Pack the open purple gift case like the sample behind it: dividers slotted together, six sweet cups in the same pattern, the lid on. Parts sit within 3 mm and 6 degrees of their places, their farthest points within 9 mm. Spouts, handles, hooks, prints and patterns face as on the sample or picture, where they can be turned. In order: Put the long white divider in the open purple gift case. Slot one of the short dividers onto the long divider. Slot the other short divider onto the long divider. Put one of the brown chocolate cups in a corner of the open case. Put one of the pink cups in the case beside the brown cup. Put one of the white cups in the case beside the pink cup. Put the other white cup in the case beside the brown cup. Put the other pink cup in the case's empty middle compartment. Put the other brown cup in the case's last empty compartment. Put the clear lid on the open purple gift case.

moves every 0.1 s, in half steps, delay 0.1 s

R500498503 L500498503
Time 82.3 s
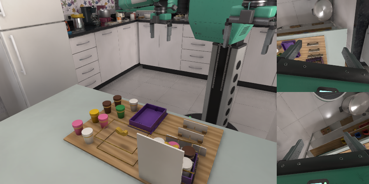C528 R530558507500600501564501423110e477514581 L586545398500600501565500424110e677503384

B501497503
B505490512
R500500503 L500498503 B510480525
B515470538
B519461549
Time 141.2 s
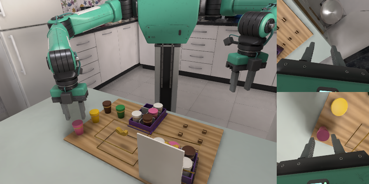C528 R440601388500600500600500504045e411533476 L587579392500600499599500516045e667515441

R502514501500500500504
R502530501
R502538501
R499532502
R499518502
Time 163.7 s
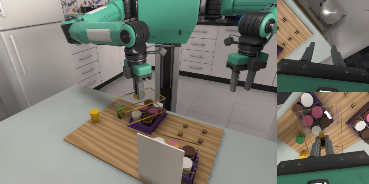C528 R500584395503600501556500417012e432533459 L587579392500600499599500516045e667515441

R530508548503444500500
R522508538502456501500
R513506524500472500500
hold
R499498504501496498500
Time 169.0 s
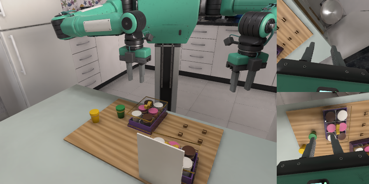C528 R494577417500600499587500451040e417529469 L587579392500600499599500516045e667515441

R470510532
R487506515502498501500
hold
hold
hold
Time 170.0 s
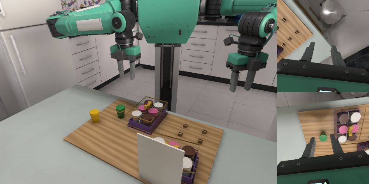C528 R487578424500600500588500453040e410530476 L587579392500600499599500516045e667515441

hold
hold
hold
hold
hold
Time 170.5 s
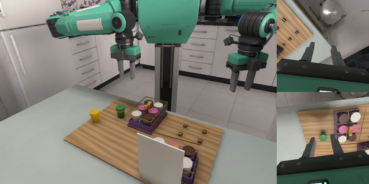C528 R487578424500600500588500453040e410530476 L587579392500600499599500516045e667515441

done
